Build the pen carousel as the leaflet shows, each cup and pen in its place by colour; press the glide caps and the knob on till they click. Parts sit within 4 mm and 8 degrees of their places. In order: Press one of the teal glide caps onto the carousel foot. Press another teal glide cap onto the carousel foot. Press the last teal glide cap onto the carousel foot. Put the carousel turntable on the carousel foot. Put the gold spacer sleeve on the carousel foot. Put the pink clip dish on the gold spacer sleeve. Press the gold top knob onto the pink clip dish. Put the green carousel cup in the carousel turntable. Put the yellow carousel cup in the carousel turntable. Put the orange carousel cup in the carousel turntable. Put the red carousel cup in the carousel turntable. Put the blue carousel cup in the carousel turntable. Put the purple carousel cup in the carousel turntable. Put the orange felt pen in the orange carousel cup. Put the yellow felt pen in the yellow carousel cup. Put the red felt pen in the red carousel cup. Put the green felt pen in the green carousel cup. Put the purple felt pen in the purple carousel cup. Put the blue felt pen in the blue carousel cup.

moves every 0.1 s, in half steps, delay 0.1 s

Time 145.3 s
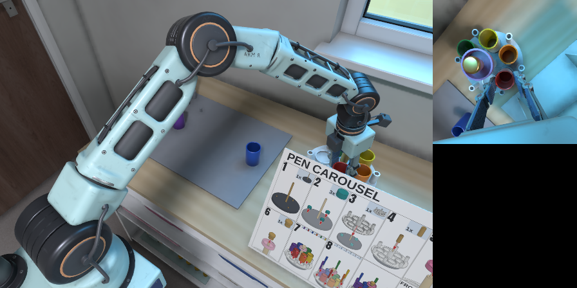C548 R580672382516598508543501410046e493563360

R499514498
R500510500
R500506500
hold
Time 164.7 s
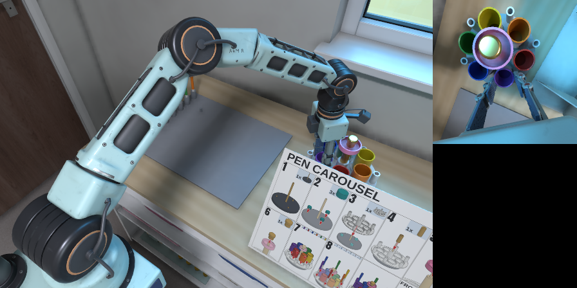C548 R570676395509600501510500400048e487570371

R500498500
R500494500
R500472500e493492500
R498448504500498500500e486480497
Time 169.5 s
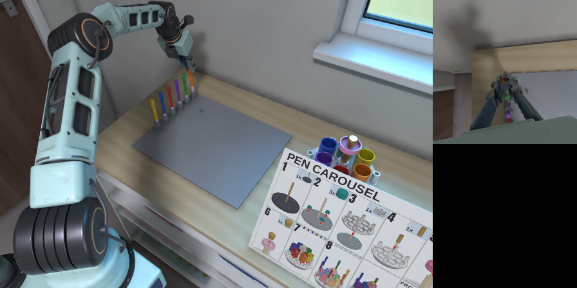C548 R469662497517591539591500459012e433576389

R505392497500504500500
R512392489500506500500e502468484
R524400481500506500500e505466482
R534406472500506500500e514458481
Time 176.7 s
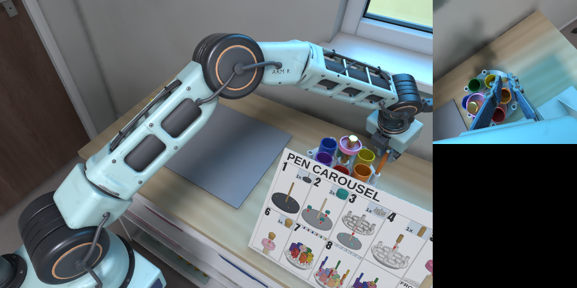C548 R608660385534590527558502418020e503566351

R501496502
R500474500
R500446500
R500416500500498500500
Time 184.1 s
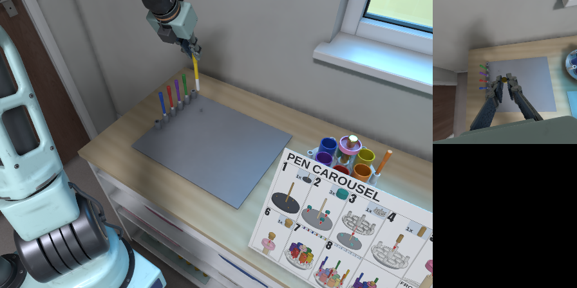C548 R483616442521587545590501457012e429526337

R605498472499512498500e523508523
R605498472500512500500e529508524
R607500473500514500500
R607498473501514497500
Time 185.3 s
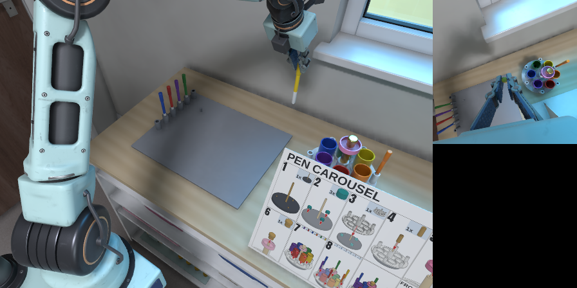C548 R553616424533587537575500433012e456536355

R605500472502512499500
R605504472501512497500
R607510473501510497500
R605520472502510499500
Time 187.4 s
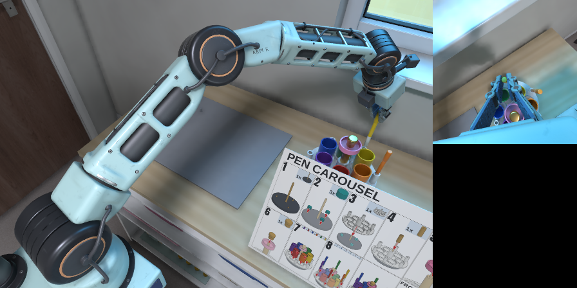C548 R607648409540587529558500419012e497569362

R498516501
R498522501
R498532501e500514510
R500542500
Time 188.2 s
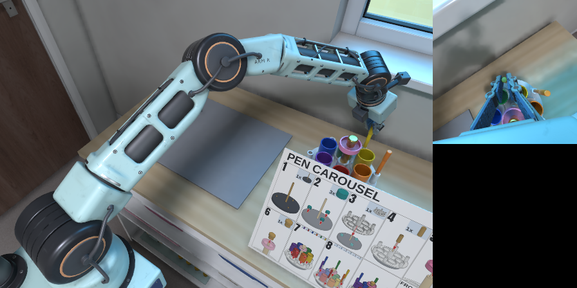C548 R606659409540587529558500419012e498574364

hold
hold
hold
hold
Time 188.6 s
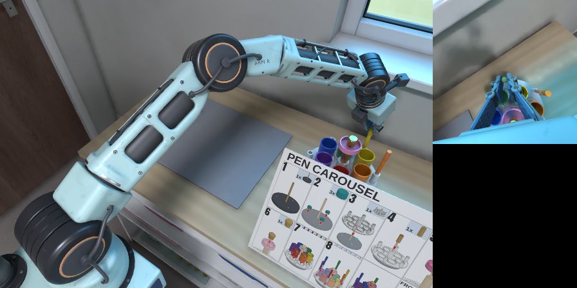C548 R606660409541587529558500419012e498574364

hold
R500502500500500500510
R500502500500500500507
hold
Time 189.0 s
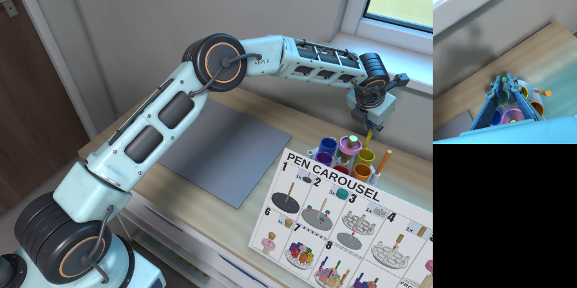C548 R606660409541586529558500419014e498574364

hold
R500492500
R500470500
R500442500
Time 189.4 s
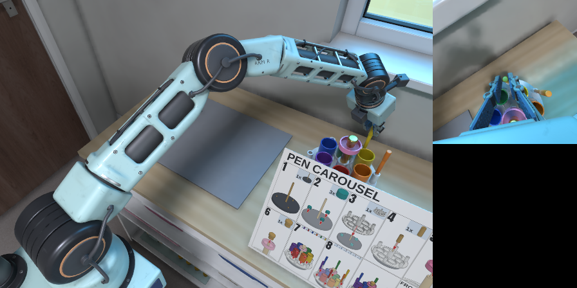C548 R606659409541587529558500419019e497573364

R498416501498498501500
R492398503498494501500
R483394507498492504500
R467400513498492504500
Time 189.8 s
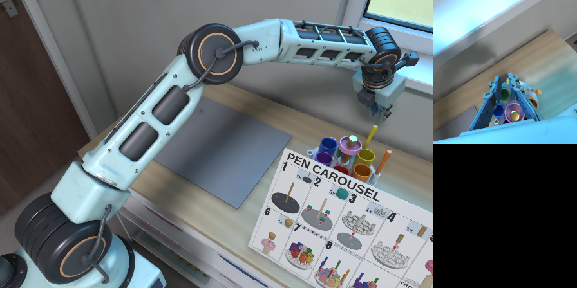C548 R606643410540587529560500420019e496567362

R449418520498490504500e462460501
R428434530498490504500e448456509
R414458537497490502500
R405482538497488502500
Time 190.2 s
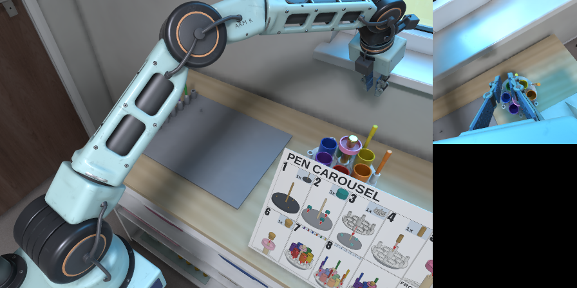C548 R595624414535588531565500424019e488558361

R402504540496488505500
R403516539496488505500
R402524540496488505500
R402526538495488503500e442480508
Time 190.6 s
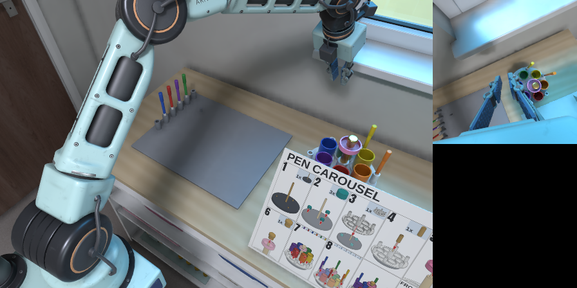C548 R574624423531590532572500430019e474549363

R405526538495488503500e445486508
R405528538496486505500e451488507
R403526539496486505500
R403526539495486503503
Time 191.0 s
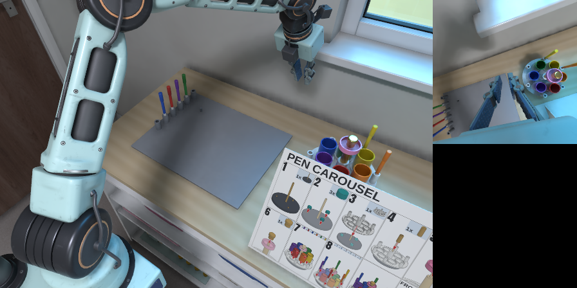C548 R553629431526591532578500438019e462545364

R403526539495486503500
R403526539495486503500
R405526538495488503500
R403526539496488505500e458502509
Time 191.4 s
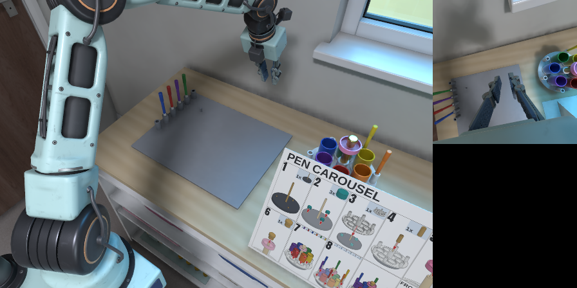C548 R532635439521593531584499446022e452543365

R402528540496486505500
R403528539495486503500
R405526538496488501500
R402526538497488502500
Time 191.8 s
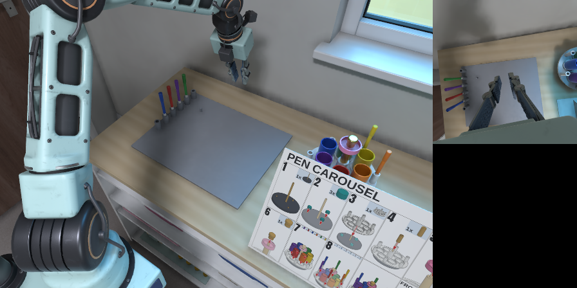C548 R508642449515594530590500456022e441544368

R402526540497488502500
R403526539497488502500e460518515
R403526539497488502500e458522517
R405526538497488502500e462522516
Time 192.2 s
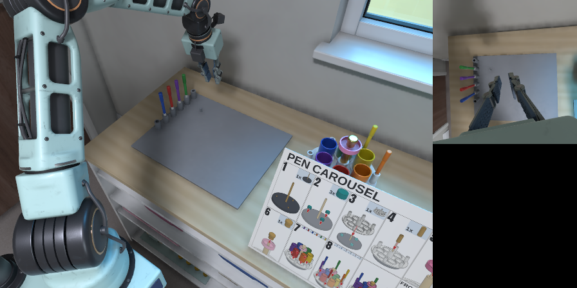C548 R489647456512595528593500463022e435547370

R405526538497488502500
R402526538497490502500
R405524538497492502500
R409524538498492501500
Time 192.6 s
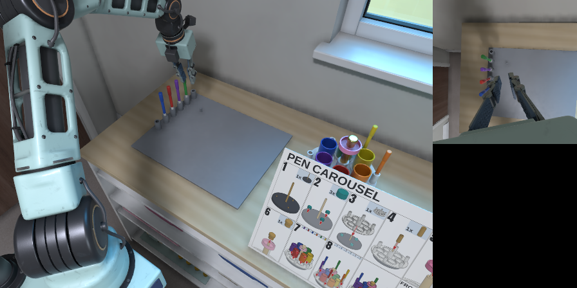C548 R468652465508596526596500470022e427552373

R428520530498494501500
R450514519498496501500
R475506510
R492502503
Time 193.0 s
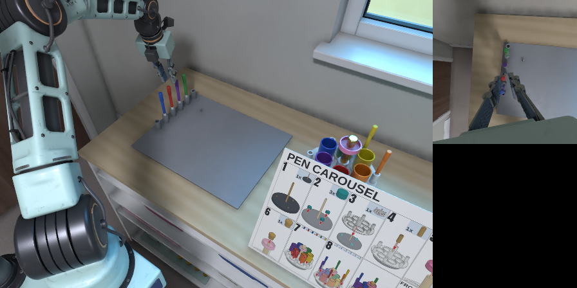C548 R453657471507597525597500475022e421557376

hold
hold
R500530500
R499556498
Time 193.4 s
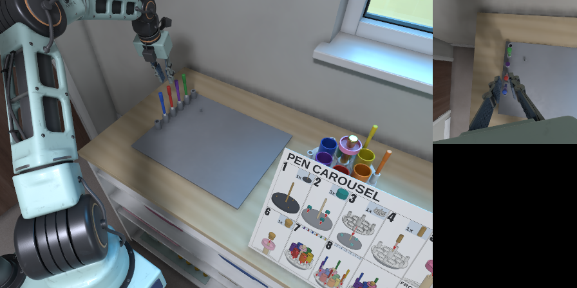C548 R452657471506597525597500475022e421557376

R499558498e491524516
R500536500502500499486
R500520500
R500510500500500500500
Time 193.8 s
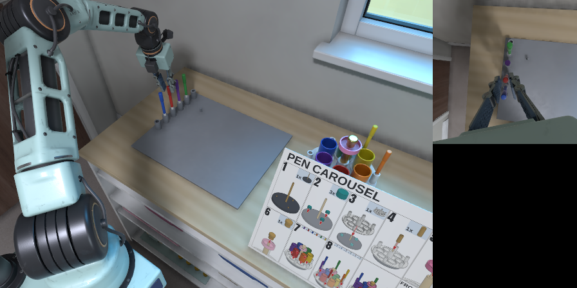C548 R451667471507597525597500475021e420561379

hold
hold
hold
hold
R500474500
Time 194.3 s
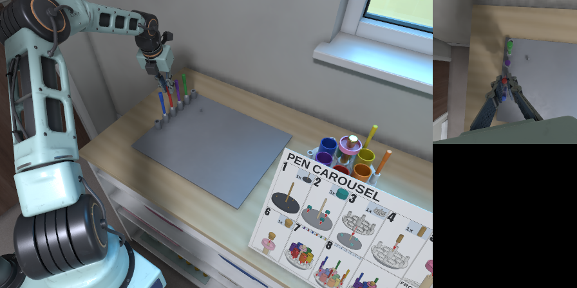C548 R451668471507596525597500475012e420562380

R500444500
R502412499
R502400499500502500500
R505392497500506500500
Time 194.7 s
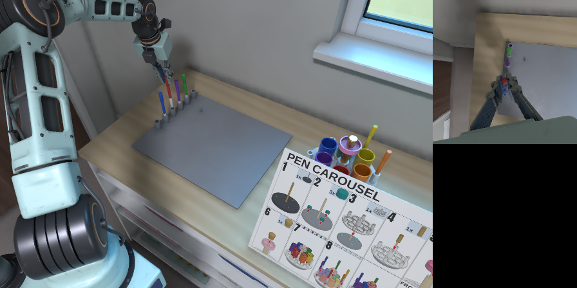C548 R452655471507596526597500475012e420557376

R512392489498508501500
R525398480498508501500e508468473
R540406473500508500500
R553420464500508500500
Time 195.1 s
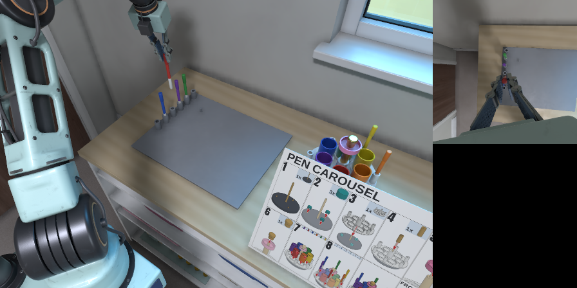C548 R456632468508597525595500469012e421549370

R568434454499510498500
R578450444500510500500
R582466439500510500500
R588482438497512499500e524476474
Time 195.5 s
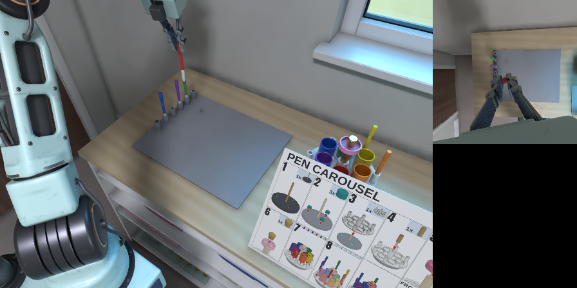C548 R473618456510596525592501462012e428539360

R588492438497512499500e521482481
R588498438499512498500e523482480
R588498438500512500500e527484479
R589500435500512500500e529486483
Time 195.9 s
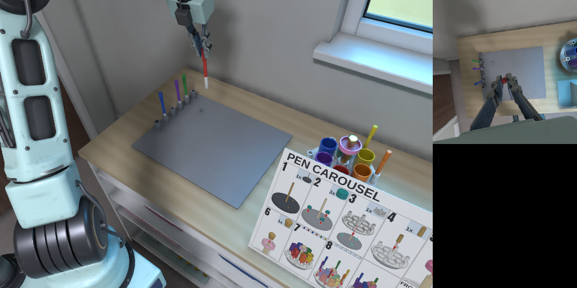C548 R489617444512596524589500455012e432536356

R588500438500512500500
R590498436499512498500
R590498436499512498500
R589500435498512501500
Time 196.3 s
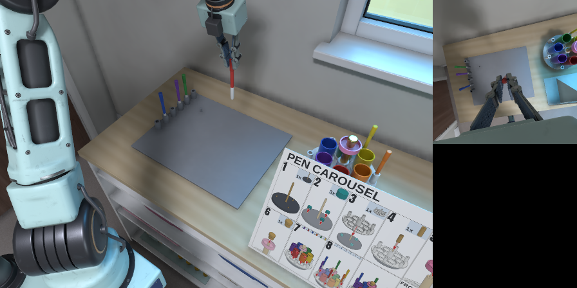C548 R509616430514596523585500447012e438533353

R589500435500512500500e532500500
R590498436499514498500
R588498438499514498500
R588498438499512498500
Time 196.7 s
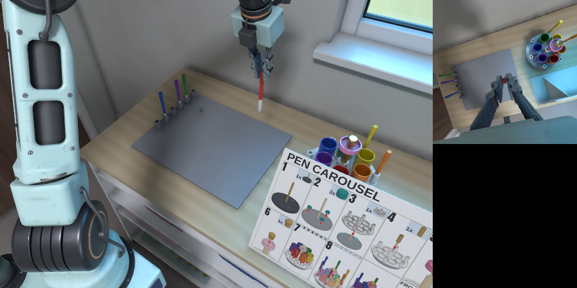C548 R528616416516597521579500439012e445532352

R588500438500512500500
R589500435500512500500
R590498436499512498500e546516507
R590498436499512498500e547518509
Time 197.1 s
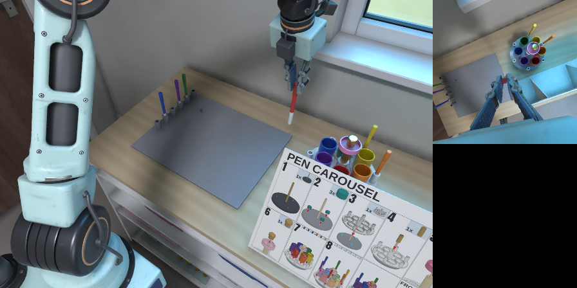C548 R550616401517597519573500432012e458535353

R588500438499512498500e554520504
R587504436502510499500e557522502
R587510436502510499500
R586522439499510498500
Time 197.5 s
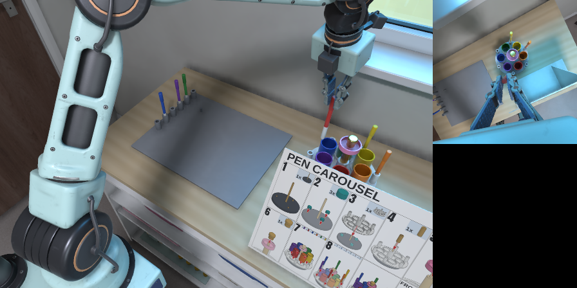C548 R567616388519597518568500427012e467539353

R580536443499510498500
R572556449501510497500
R562574456502510499500
R545590470500508500500
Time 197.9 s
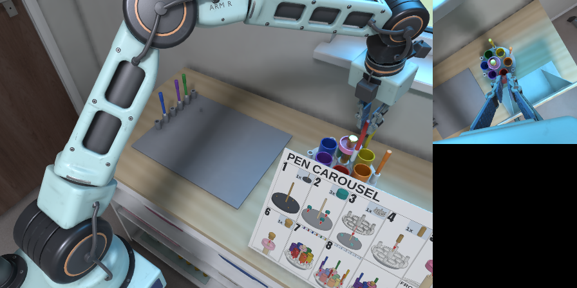C548 R585628375520597516562501421012e485548353

R530592480499506498500e532536515
R515580490499506498500e518528516
R505558497e509520513
R500528500
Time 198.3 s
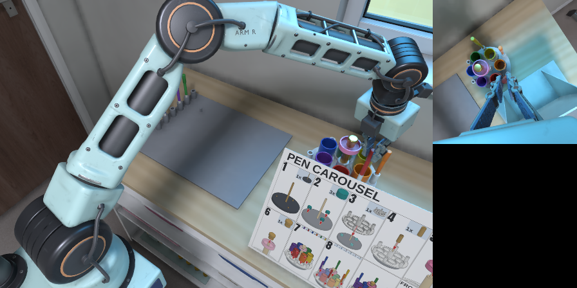C548 R589644373521597515558500419012e490554355

hold
hold
R500500500
hold
R500504500
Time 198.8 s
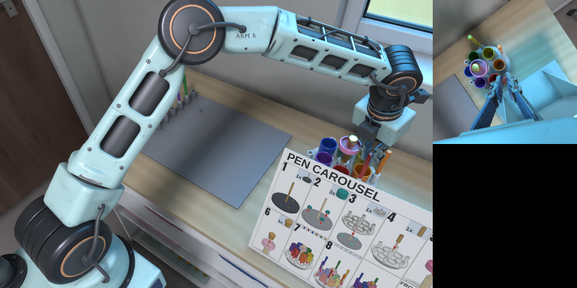C548 R589647373521597515558500419012e490555356

R500508500
R501512502
R501512502
R500514500
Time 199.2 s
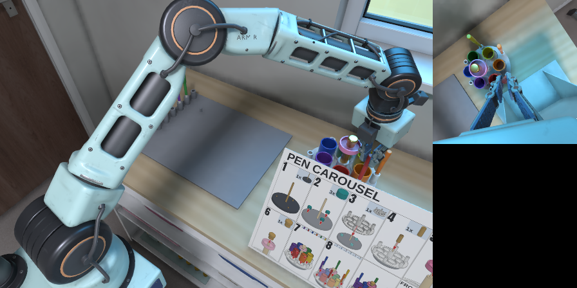C548 R589648373521597515558500419012e490555356

R499518498
R500526500
R500538500
R500542500
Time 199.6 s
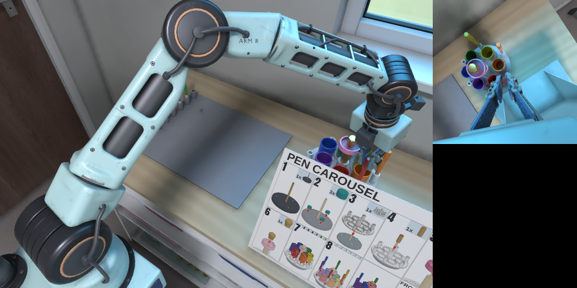C548 R589652373521597515558500419012e491557356

R500536500
R500524500
R500510500
hold
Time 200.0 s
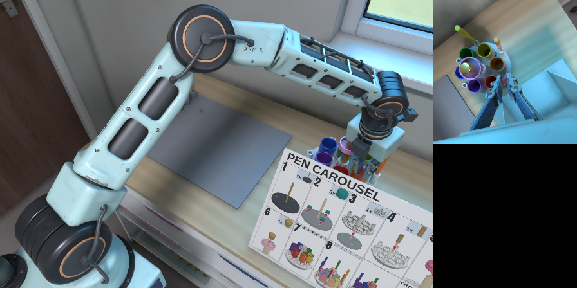C548 R589660373521597515558500419012e493559357

hold
hold
hold
hold
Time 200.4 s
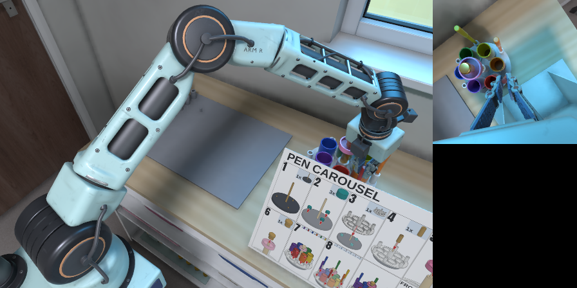C548 R589660373521597515558500419012e493559357

hold
hold
hold
hold
